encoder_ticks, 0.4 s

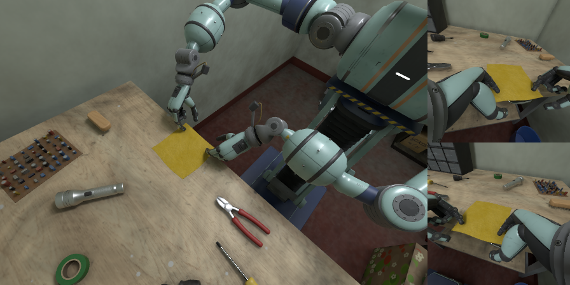R joints -1 92 -20 105 109 -31 12, 459 -418 18, -9 47 -88, 99 -1 -11, 26, tips 15 18 125, 15 75 126, 6 44 74, -10 40 66. L joints 66 -6 -92 88 23 -63 127, 460 -292 17, -4 -68 -73, -99 -7 12, 26, tips 15 -18 124, 15 -75 125, 6 -43 74, -10 -41 66. Torso joints 408. Camera 761 -71 583, -45 -33 -83, -69 71 9
2032,3090,1815,3248,3283,1691,2180,26,15,18,125,15,75,126,6,44,74,-10,40,66,2798,1976,1002,3052,2308,1328,3491,26,15,-18,124,15,-75,125,6,-43,74,-10,-41,66,408

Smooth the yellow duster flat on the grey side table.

1870,2921,2114,3234,3126,1513,2223,27,15,18,125,14,77,126,6,44,74,-10,40,66,2796,1973,1000,3043,2314,1332,3488,27,15,-18,124,14,-75,125,6,-43,74,-10,-41,66,409
